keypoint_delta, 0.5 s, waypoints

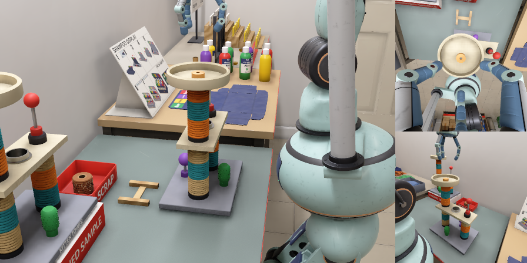R -3 208 1108, 1 100 0, 59 0 81, 81, tips 0 -48 147, 42 24 147, -42 24 147. Base. Camera 706, 0 40 92, 100 0 0

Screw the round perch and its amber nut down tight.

done
